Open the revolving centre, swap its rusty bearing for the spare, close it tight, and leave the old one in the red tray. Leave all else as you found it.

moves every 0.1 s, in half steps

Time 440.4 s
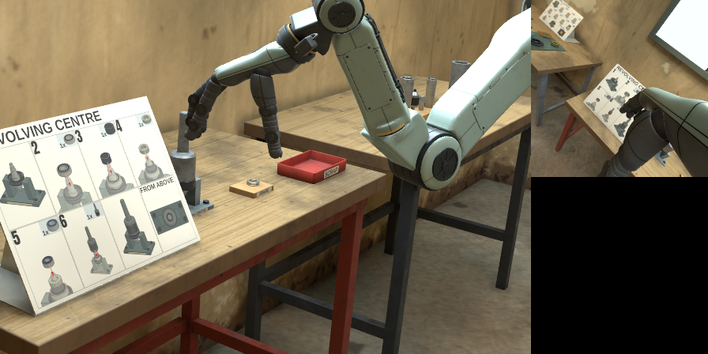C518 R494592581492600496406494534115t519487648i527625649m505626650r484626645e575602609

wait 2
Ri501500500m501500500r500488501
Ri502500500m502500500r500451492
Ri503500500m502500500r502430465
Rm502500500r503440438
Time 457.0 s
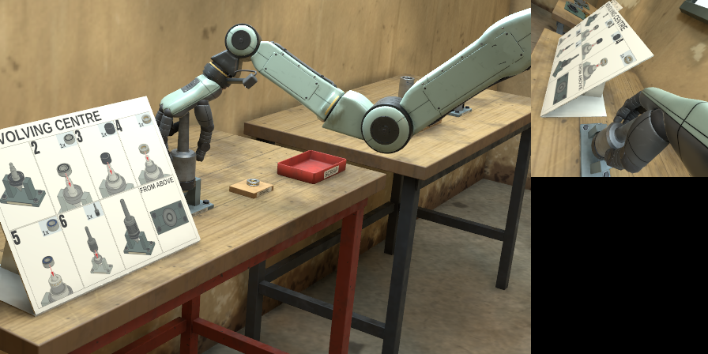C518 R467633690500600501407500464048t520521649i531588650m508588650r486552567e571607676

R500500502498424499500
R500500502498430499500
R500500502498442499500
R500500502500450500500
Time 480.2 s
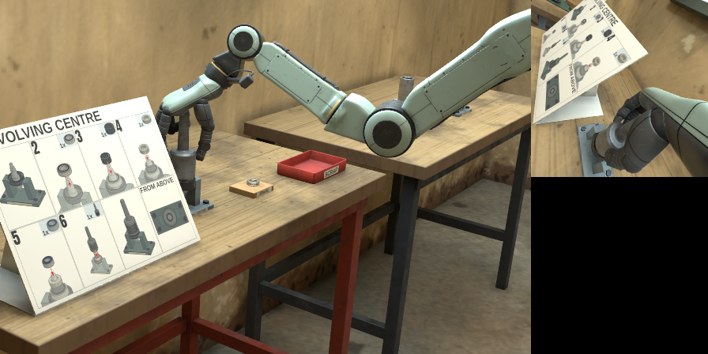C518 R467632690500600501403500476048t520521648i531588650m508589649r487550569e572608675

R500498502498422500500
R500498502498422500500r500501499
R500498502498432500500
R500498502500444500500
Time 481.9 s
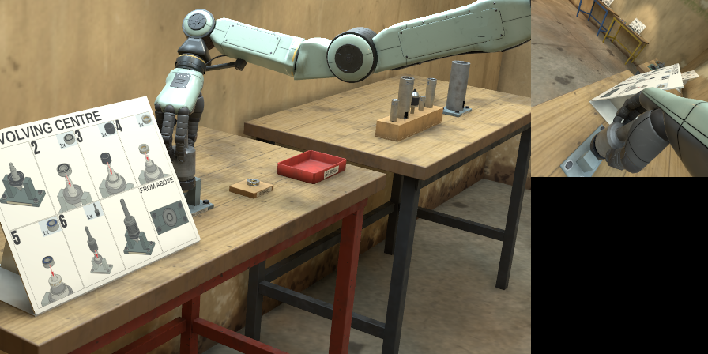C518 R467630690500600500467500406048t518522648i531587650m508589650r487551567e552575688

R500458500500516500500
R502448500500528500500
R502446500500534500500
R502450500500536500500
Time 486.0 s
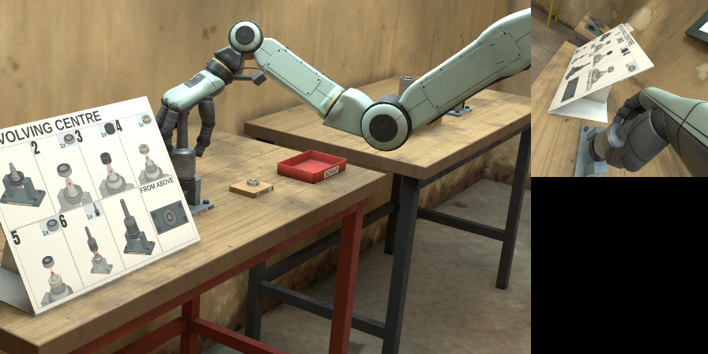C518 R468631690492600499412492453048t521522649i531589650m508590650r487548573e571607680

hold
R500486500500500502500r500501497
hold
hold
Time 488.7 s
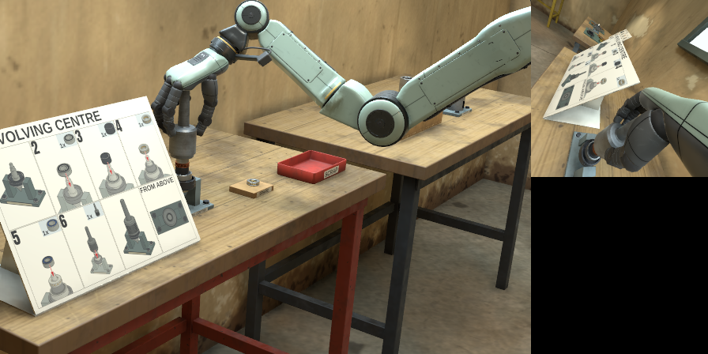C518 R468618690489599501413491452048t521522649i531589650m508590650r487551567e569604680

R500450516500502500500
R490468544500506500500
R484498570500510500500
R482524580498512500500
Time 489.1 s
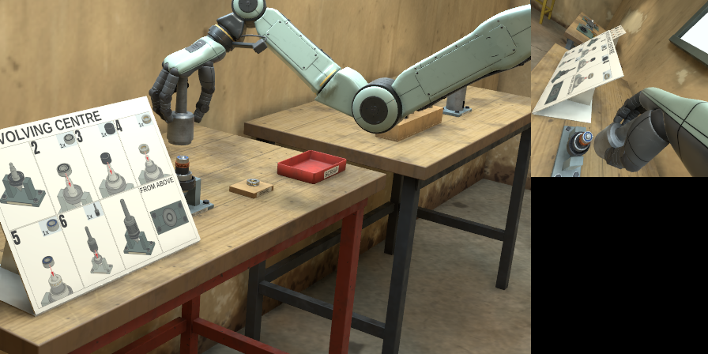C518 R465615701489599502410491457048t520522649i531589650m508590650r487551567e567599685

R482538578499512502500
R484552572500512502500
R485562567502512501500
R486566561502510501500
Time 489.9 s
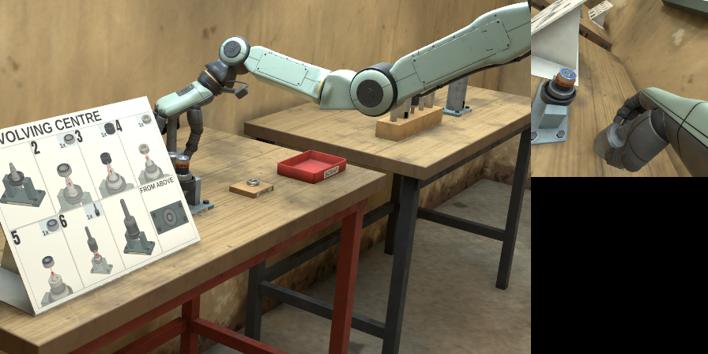C518 R459645725490599502405491469048t520522649i531589650m508590650r487551567e567593695

R500532502
R502518500
R502514500t501520496i499491498m500490497
R502506500t500507499i499497500m500497499
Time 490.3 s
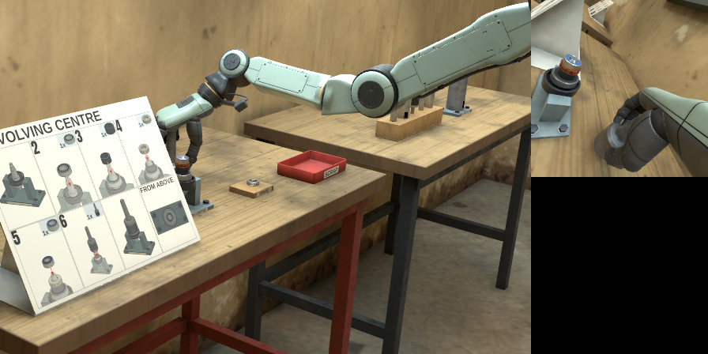C518 R459650725488599503405490469048t520522649i531589650m508590650r487551567e567594694

R502500500500498500500t500499500i500501500m500501500
hold
Ri500501500m500501500
Rt500499500i500501500m500501500
Rt500498500i500503500m500503500
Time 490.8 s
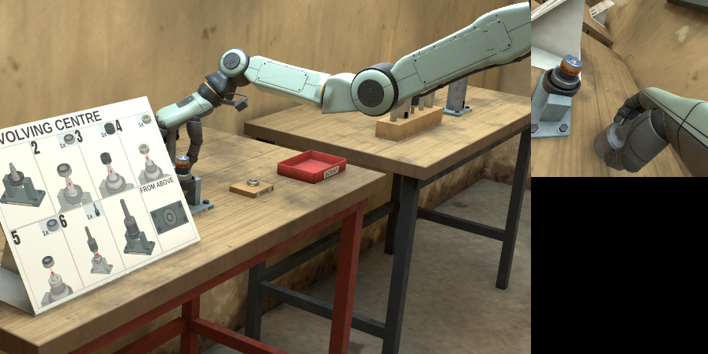C518 R459650725488599503406490469053t520520649i531591650m508593651r487551567e567593695

Rt500493500i500507500m500506500r500499503
Rt499492500i500509500m500508499r500499506
R502496500r500499506
R500482500500500498500i499503500r500499507
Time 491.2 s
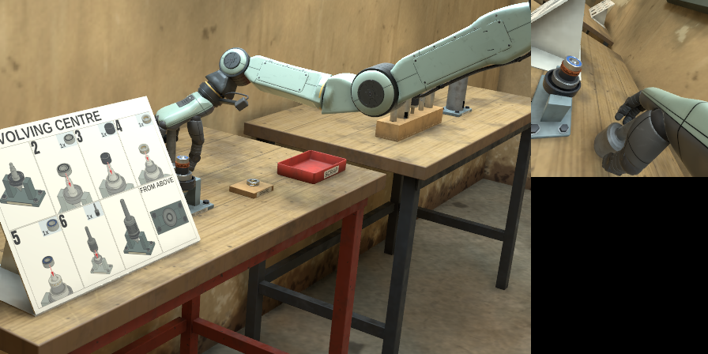C518 R459649725489599502406490469069t520512649i531600650m508601650r487550573e567594695

R498458500499500496500r500499506
R498428499498500492500r500498505
R500410498498500490500r500499503
R498400500498502490500
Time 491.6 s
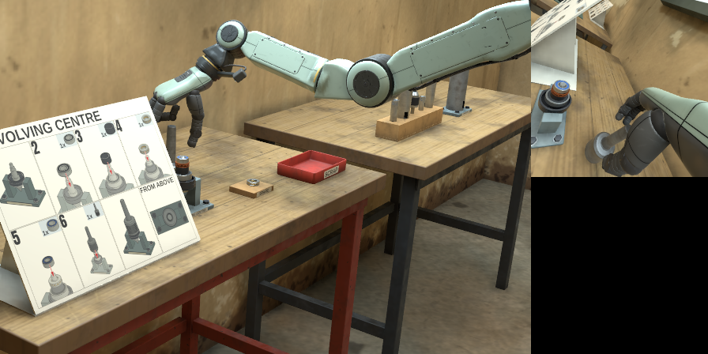C518 R459633725494600501405495469070t519511649i530600650m508601650r487548579e564589696

R498408500497502488500
R498430500498500490500
R498456500
R500482500
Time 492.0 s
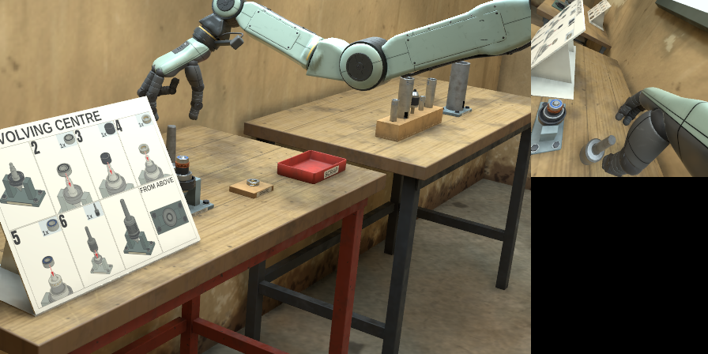C518 R459620725499600500405499470070t519511649i530600650m508601650r487548579e560581697

R500494500500500498500
hold
hold
hold
hold
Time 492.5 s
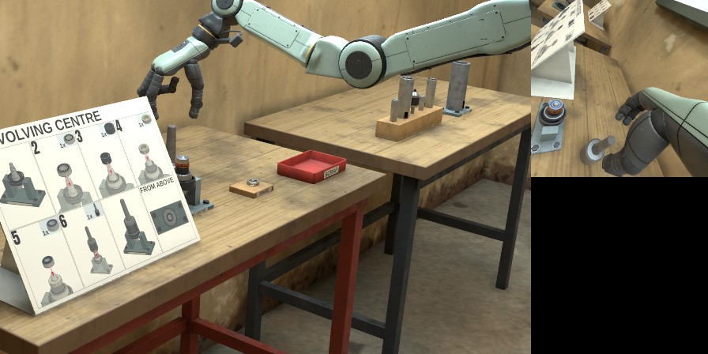C518 R459620725500600500405500470070t519511649i530600650m508601650r487548579e560580698

R498502500
hold
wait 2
Rt500499500i500502500m500497499
Rt500493501i497510501m499482492
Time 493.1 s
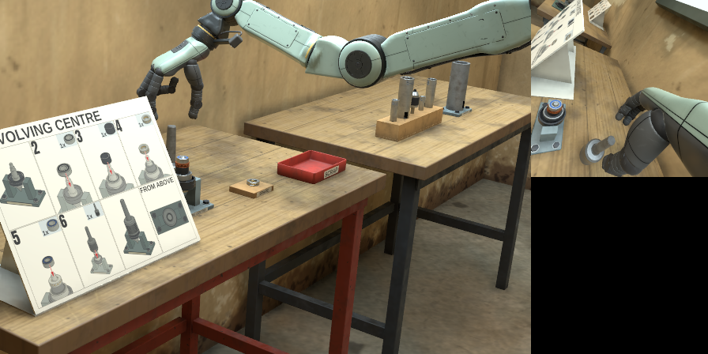C518 R459620725500600500405500470070t519511649i530601650m508601649r487548579e559580698

Rt500484500i494518500m498462473
Rt500480499i492517499m499458453
Rt500483498i493514498m501472452
Ri495508498
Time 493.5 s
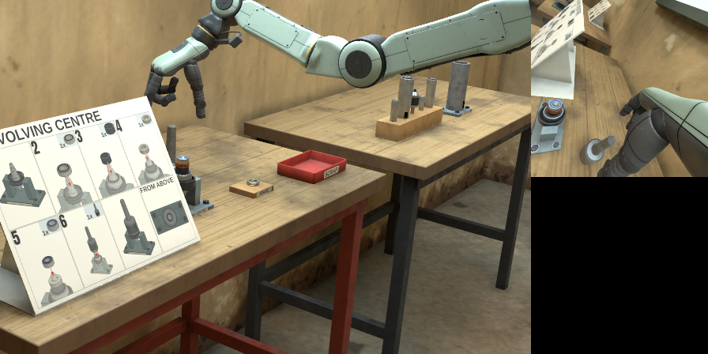C518 R459620725500600500405500470078t519491648i522621650m507555603r487548579e559580698

hold
Rm500499495
Ri499499500
R502500491503494505500t500504501i499496501
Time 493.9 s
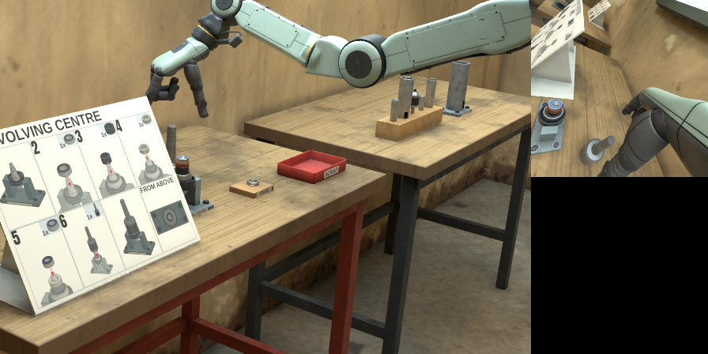C518 R459620725500600500405500470082t519487648i520625648m508552590r487548579e559580698

R505502478511488512500t500507501i500493501
R509506467516482517500t500510501i500491501
R509508461519478518500t500510500i500490500
R511508458519476518500t500510500i500490500
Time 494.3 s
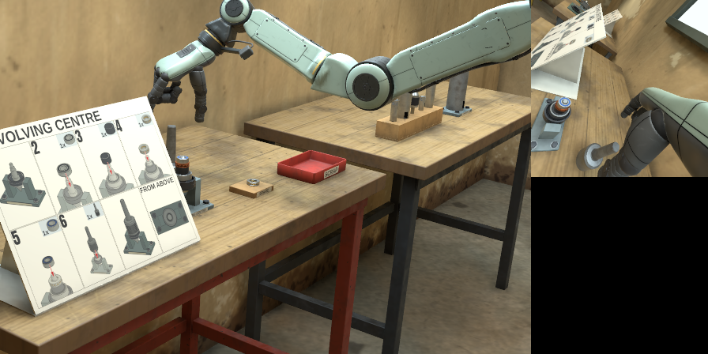C518 R460621721490599509409494460069t520496649i519616650m508552589r487548579e564592692

R511508460519474520500t500511500i500490500
R510508463519476520500t500510499i500490498
R510510463519476520500t500510495i500489493
R509510461519476520500t501511487i501490487
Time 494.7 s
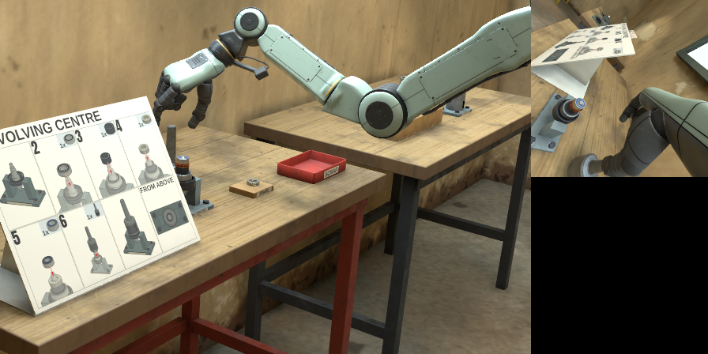C518 R461622711470593521421488440046t520511647i520600647m508552589r487548579e571604686

R510510463519476520500t502511483i502490484
R510508463519476520500t501506488i502491488
R510510463519476520500t501505492i502491494
R510510463519476520500t501507496i501497498
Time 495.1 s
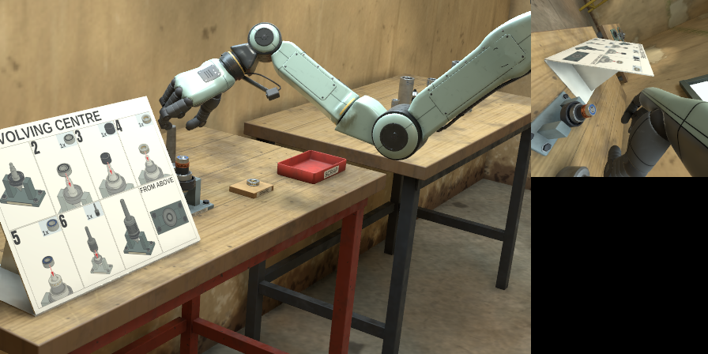C518 R463624703451583528436487425029t521522631i522587631m508552589r487548579e578612680

R510510465519476520500t501504497i501497499
R510510465519476520500
R510510465519476520500i500498500
R509510467519478518500t500503500
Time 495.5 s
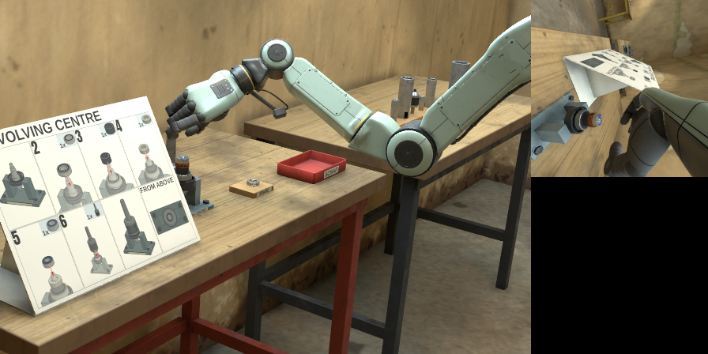C518 R464625696436571529450490414023t522526628i523584630m508552589r487548579e586619676

R508510471516480515500t500502500i500498500
R504504481509488510500t500499500i500500501
Rt500501500i500501500
Ri500501500
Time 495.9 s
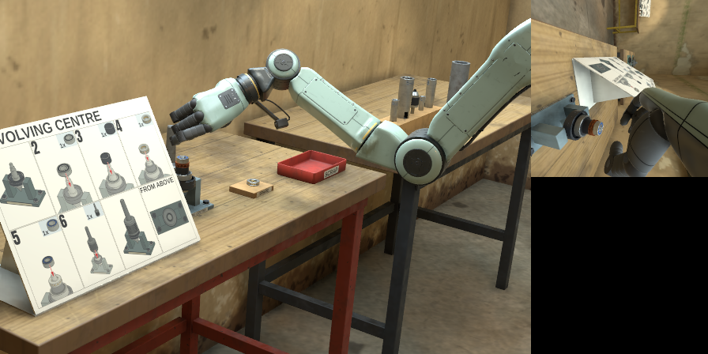C518 R465626691426561527461494408021t522527628i523583631m508552589r487548579e589622674

R500502502500500500500
hold
hold
R500506500
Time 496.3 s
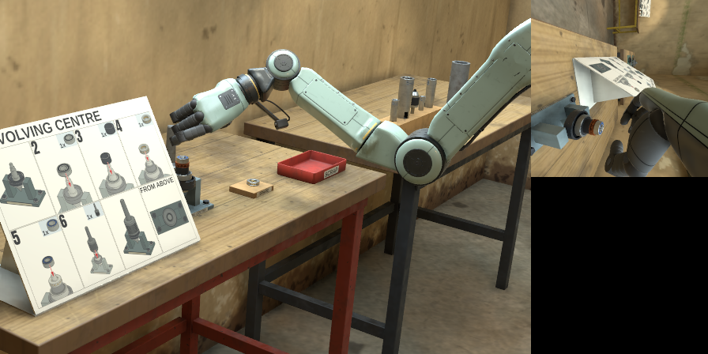C518 R465626691426561527461494408020t522529628i523584630m508552589r487548579e589622674

R500514500
R500522498
R500526498
R500528500
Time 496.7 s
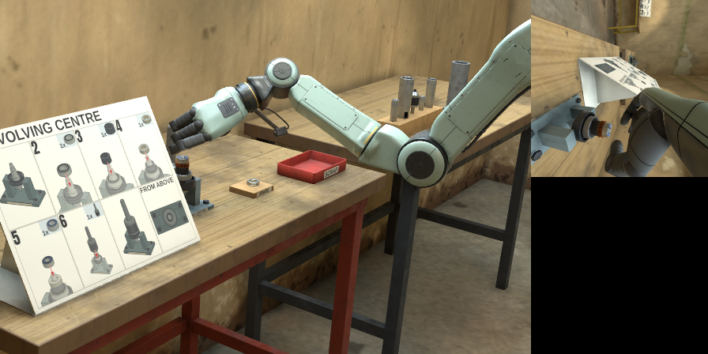C518 R465631691426562527461495408020t522529628i523584630m508552589r487548579e590622673

R500528500
R500524500
R500522500
R500514500t500504500i500496500
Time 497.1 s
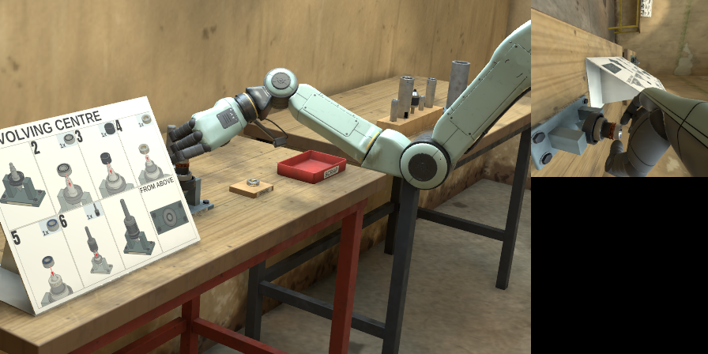C518 R465637691426562527461494408020t522529628i523584630m508552589r487548579e591623673

Rt500505500i500495500
hold
Ri501495500
Ri501495500
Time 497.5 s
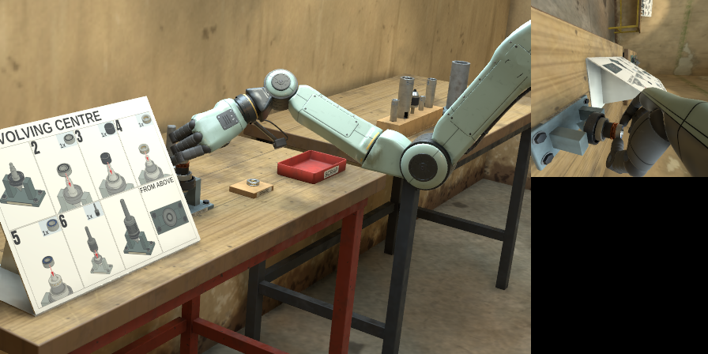C518 R465637691426561527461494408012t522534629i523578630m508552589r487548579e592623673

Rt500498500i501495500
Ri500499500
Rt500501499i500499499m500500499r500500499
Rt500503499i500498498m500500496r500500496
R500494500500498500500
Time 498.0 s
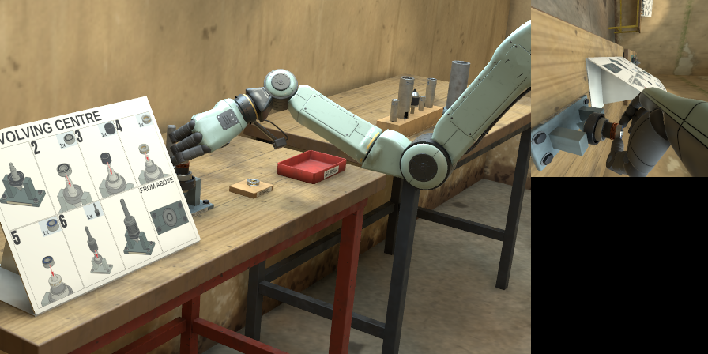C518 R465637691426562527461494408011t522533628i524576630m508552588r487549578e592623673

R500486500t500503499i500496499m500500496r500500496
R502476500m500500496r500500497
R504470501r500500497
R526474506500500498500m500500496r500500497
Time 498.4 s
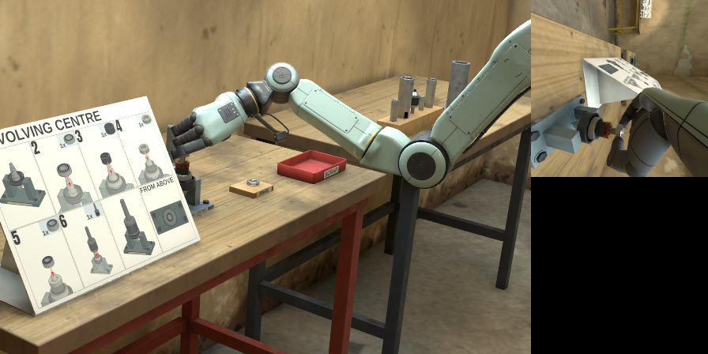C518 R465632691426561527462495408010t522535628i524576631m508552582r487549573e591623673

R553488514499500496500m500500496r500501497
R575512519499500496500
R583534521497500495500m500501498r500501498
R585552521497500495500
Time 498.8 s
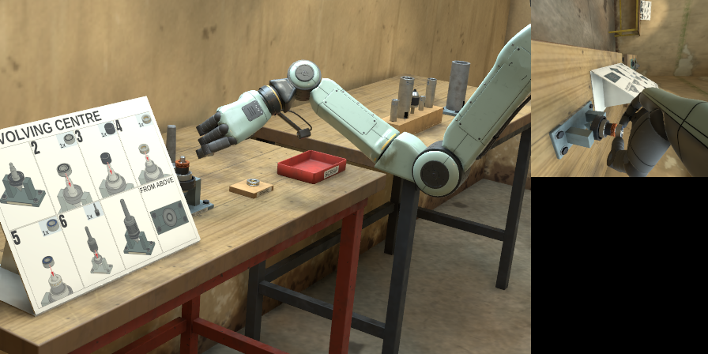C518 R478633694427563526462495408010t522535628i524576631m508552579r487549571e600628673

R581560520499500494500r499501499
R575570519499500494500
R563578516
R544580512499500496500
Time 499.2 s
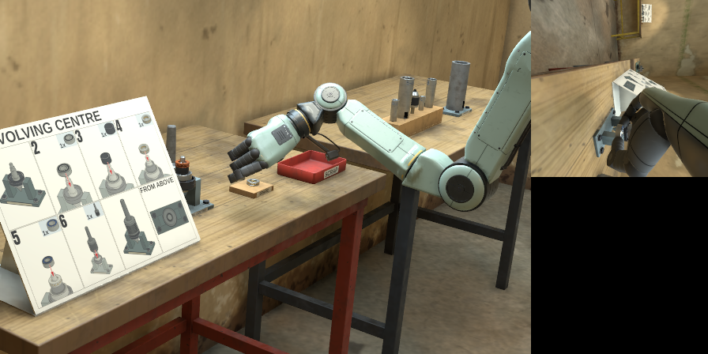C518 R496649699429566525462495408010t522535628i524576631m508553578r486550569e614633669

R526574506499500496500
R513558503499500496500
R506540501
R500526502
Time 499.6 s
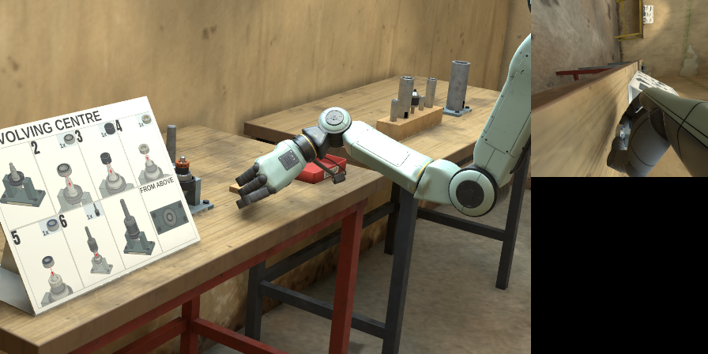C518 R500662700431568524462495408010t523535628i524576631m508553578r486550569e618634667

R500518500
R500510500t500501500i500498499
R500504500500498500500t500499500i500501500
hold
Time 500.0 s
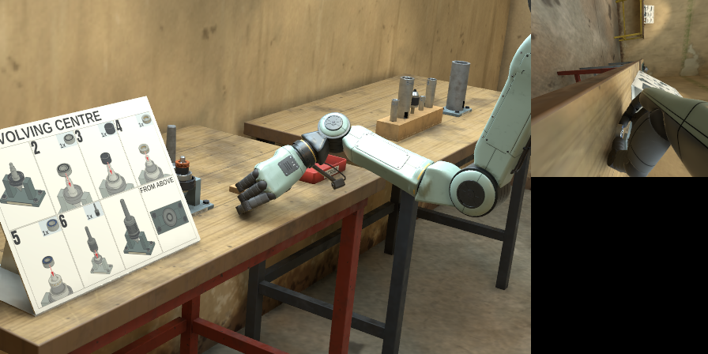C518 R500665700431568524463495407010t522535628i523576631m508553578r486550569e618634667

hold
Rt501498501i500501500
Rt501497501i500502500
Rt501492502i499507500m500500502r500499502
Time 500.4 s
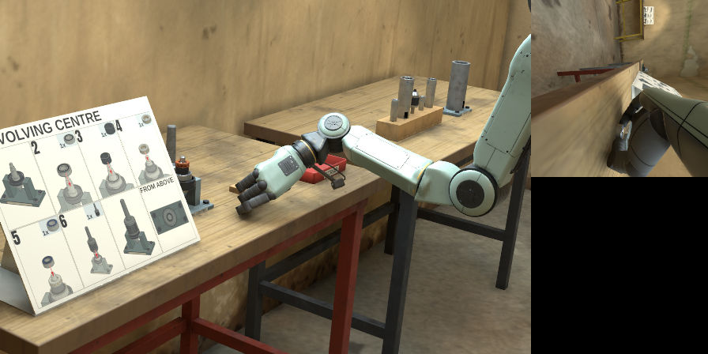C518 R500665700431568524463495407013t522534628i523578631m508553578r486550569e618634667

Rt501491500i499510499m500499506r500498506
Rt501489501i499507499m500500507r501499507
R500500500t501491501i500503500m500500507r501499507
R500494500t501493501m500500505
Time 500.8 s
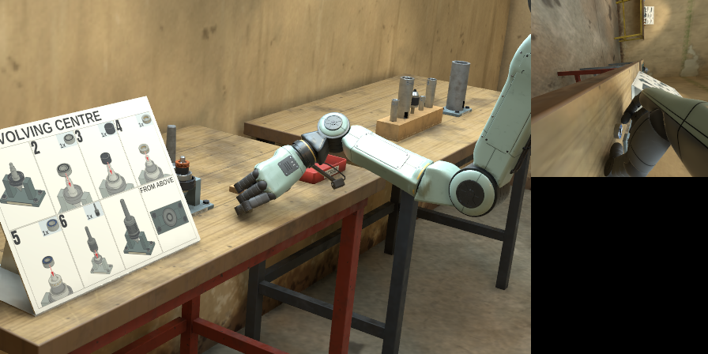C518 R500665700431568524463495407027t522524628i522587630m508553585r487549577e618634667

R500484500t501496501i500499500m500500504r500500503
R500472502t501500501
R498462500t500505500
R494442499500500498500t500506500
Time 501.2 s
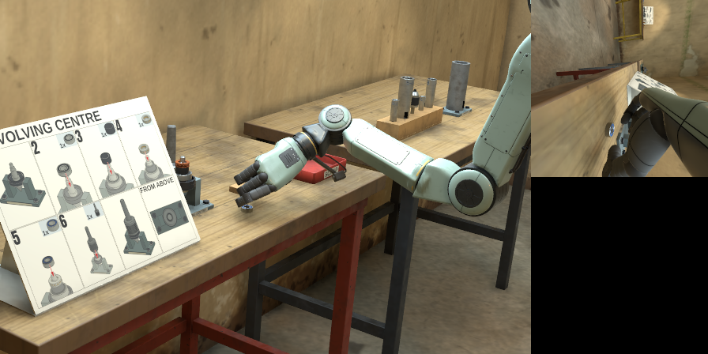C518 R500659700431568524463495407028t523522629i522586630m508553589r487549579e617634668

R487424497
R471416492499500496500
R454420488
R432434483497500497500
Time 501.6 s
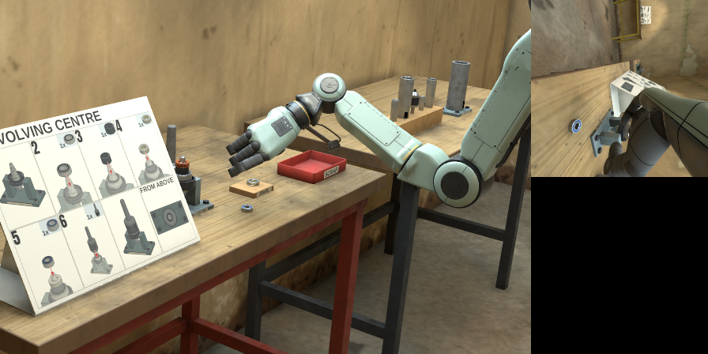C518 R495644699432569524463495407024t523526629i522586630m508553589r487549579e608631672

R417450479497500495500
R408464477497500495500
R408476477497500497500
R417490481499502496500
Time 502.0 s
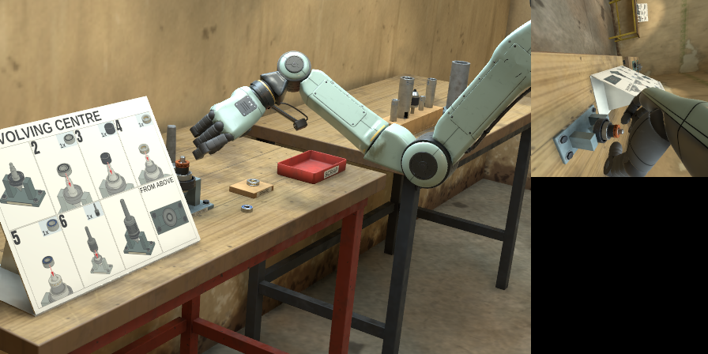C518 R475633693435573522462495408024t523526629i522586630m508553589r487549579e591622676

R434502483499500496500
R463516490
R487528497
R500532498500502502500
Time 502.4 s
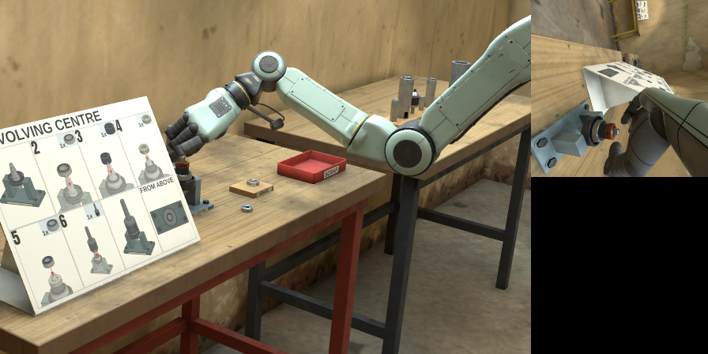C518 R465635691437575522462495408024t523526629i522586630m508553589r487549579e584618676

R502526500t499501499i500498500
R500514500t499504499i500495500
Rt500504500
Rt500504500i500495500
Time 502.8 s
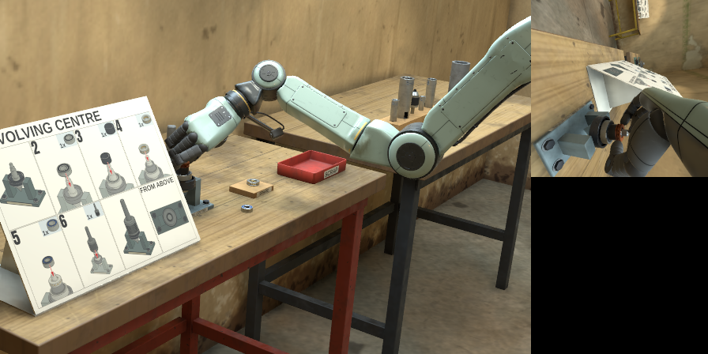C518 R465640691437574523461495408019t522529628i523582630m508553589r487549579e585619675

Ri500495500
Rt500502500i501495500
Rt500502500i501495500
Rt500499500i500499500
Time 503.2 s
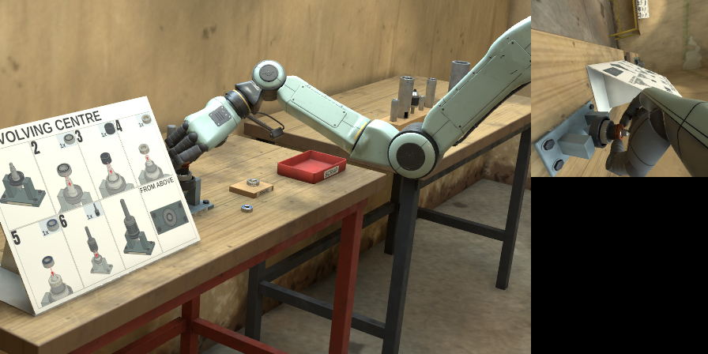C518 R465640691437574523461495408015t522531629i524578631m508553589r487549579e585619675

Rt500501499i500498499m500500498r500500498
R500498502t500502499i500498498m500500496r500500496
R500490502t500504499i500496498
R500478500m500500496r500500497
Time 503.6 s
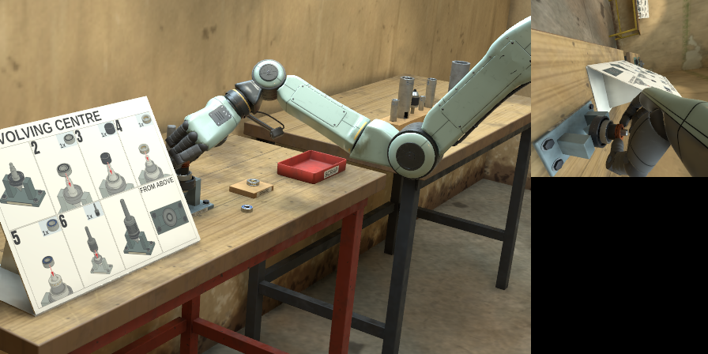C518 R465640691437574523461495408014t522532628i523577630m508553586r487549577e585619675

R502470500m500500496r500500497
R505468503r500500497
R514464517m500500496r500500497
R527462535m500500496r500501497
